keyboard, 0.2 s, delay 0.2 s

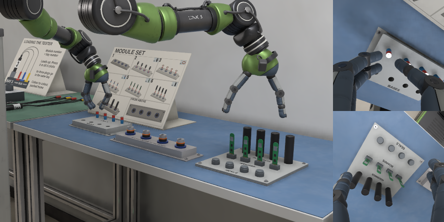R 228 221 1157, -7 100 -6, -100 -7 3, 126, tips 0 -72 147, 12 73 147, -12 73 147. L -251 318 1686, -1 100 0, 95 0 -30, 20, tips 0 19 146, 12 -18 146, -12 -18 146. Base. Camera 388, 0 20 98, 100 -2 0

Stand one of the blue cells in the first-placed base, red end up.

R> x1 L> a1 f10 w1
